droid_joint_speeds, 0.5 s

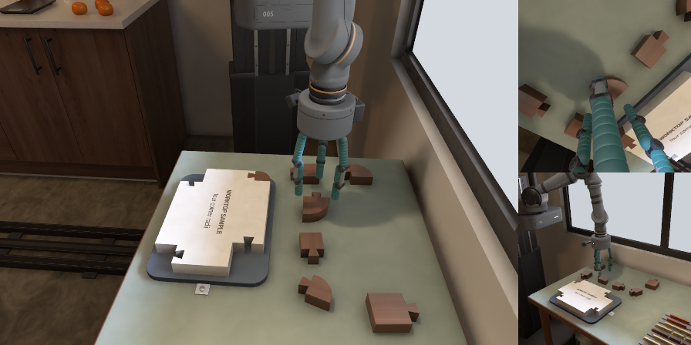R joints 27 -48 57 115 -2 9 -55, 503 48 69, 0 0 -100, 96 -27 0, 69. Torso joints 866. Base. Camera 1110 -109 567, -80 5 -60, 7 100 -1

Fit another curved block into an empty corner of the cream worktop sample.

[-0.02, 0.03, 0.14, -0.07, 0.02, -0.08, 0.02, 0.46, 0.002, 0.000, 0.000, 0.000]
